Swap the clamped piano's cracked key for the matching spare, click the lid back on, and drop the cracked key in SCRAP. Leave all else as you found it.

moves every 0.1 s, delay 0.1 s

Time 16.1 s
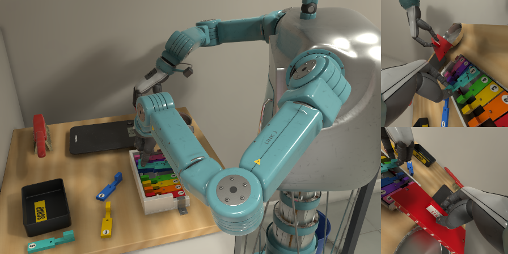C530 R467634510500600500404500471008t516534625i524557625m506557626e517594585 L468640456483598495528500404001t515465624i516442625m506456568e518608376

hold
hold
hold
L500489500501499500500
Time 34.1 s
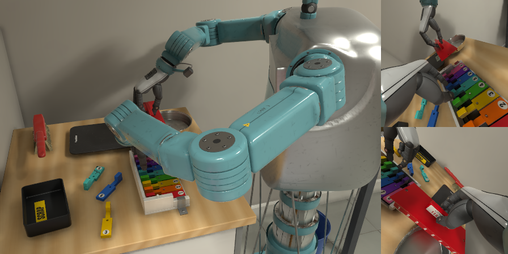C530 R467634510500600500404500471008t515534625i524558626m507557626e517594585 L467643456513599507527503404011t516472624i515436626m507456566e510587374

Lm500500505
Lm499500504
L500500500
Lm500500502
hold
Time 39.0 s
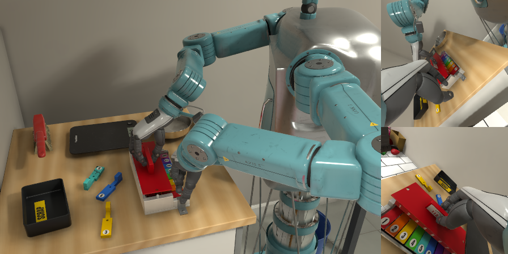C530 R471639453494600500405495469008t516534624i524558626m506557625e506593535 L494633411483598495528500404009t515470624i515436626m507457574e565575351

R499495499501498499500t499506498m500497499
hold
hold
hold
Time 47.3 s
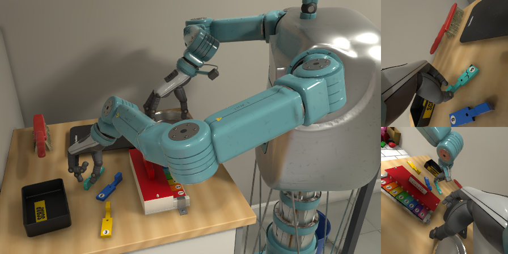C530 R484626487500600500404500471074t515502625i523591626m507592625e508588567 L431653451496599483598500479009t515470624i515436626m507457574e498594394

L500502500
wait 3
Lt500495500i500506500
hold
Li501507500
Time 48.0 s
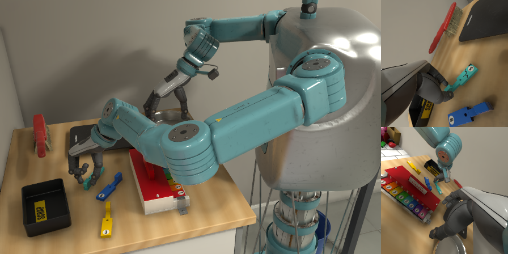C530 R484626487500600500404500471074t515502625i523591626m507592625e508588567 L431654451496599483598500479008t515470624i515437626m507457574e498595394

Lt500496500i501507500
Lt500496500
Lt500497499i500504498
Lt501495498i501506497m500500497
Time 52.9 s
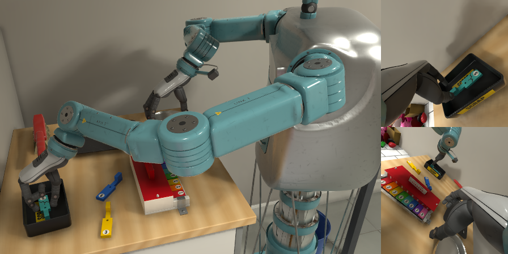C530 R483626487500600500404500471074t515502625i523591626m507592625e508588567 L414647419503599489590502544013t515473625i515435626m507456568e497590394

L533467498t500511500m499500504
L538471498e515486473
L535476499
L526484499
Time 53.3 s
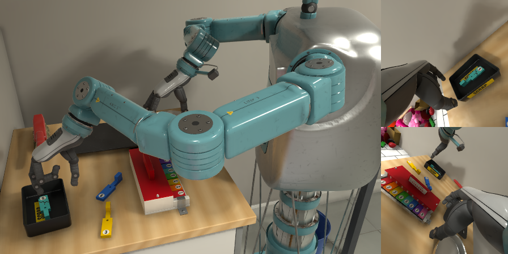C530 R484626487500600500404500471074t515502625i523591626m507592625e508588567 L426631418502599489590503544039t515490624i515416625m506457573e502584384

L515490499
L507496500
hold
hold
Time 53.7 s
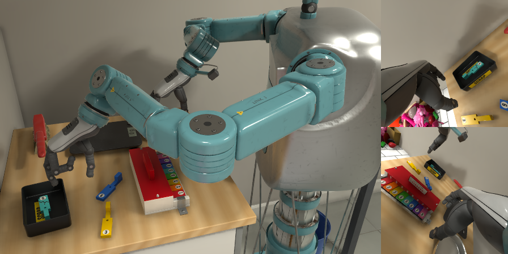C530 R484626487500600500404500471074t515502625i523591626m507592625e508588567 L434626418503599489590503544040t515491624i515416625m506457574e505582380

hold
hold
hold
hold
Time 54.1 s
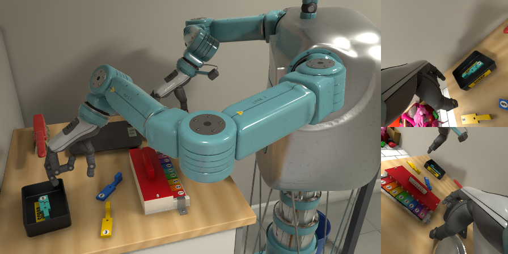C530 R483626487500600500404500471074t515502625i523591626m507592625e508588567 L434626418503599489590502544040t515491624i515416625m506457574e505582380

hold
hold
hold
hold
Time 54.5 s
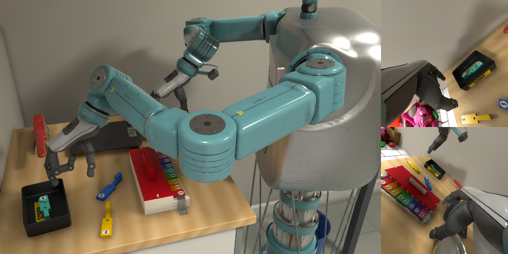C530 R483626487500600500404500471074t515502625i523591626m507592625e508588567 L434626418503599489590502544040t515491624i515416625m506457574e505582380

done
